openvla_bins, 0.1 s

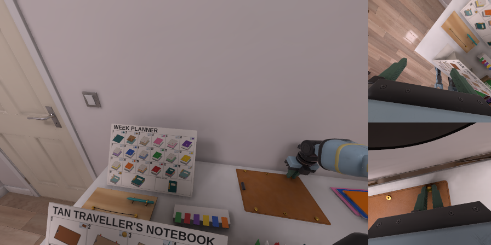R 551 273 699, 1 79 61, 99 9 -13, 13. L -440 117 240, 0 87 49, 95 -15 27, 110. Base. Camera 596, 0 -87 -49

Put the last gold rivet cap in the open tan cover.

128 128 128 127 128 128 55 128 128 128 128 128 128 255 128 128 128
